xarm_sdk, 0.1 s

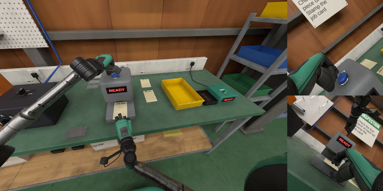R 458 54 48, 81 12 -58, 57 8 82, 19, tips 15 30 124, 24 63 125, 7 64 125, -10 40 66, -22 39 60. L 630 54 282, 56 -16 -82, -79 22 -58, 0, tips 21 -44 80, 17 -47 124, 6 -44 74, -10 -40 67, -22 -39 60. Camera 106 -15 533, 74 -14 -65, -18 -98 1
right.set_servo_cartesian([458.4, 54.4, 48.4, 125.2, 0.1, 98.3])
right.set_gripper_position(166)
right.move_thumb(15.4, 29.7, 124.0)
right.move_index(23.8, 63.1, 124.9)
right.move_middle(6.6, 63.8, 125.0)
right.move_ring(-9.9, 40.3, 66.2)
right.move_little(-21.7, 38.7, 59.7)
left.set_servo_cartesian([629.9, 53.8, 281.8, -144.7, -0.2, -105.7])
left.set_gripper_position(0)
left.move_thumb(21.0, -44.1, 80.2)
left.move_index(17.3, -47.1, 124.3)
left.move_middle(5.7, -43.8, 73.9)
left.move_ring(-9.7, -40.4, 66.5)
left.move_little(-22.3, -38.7, 59.7)

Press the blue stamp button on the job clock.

right.set_gripper_position(167)
right.move_thumb(15.8, 30.5, 123.6)
right.move_index(23.8, 63.2, 124.9)
right.move_middle(6.6, 63.9, 124.9)
right.move_little(-21.5, 38.7, 59.7)
left.set_servo_cartesian([629.9, 53.3, 275.3, -144.7, -0.2, -105.7])
left.move_thumb(20.9, -44.1, 80.2)
left.move_index(17.0, -47.8, 124.8)
left.move_middle(5.7, -43.8, 73.8)
left.move_ring(-9.9, -39.6, 66.8)
left.move_little(-22.3, -38.4, 60.3)
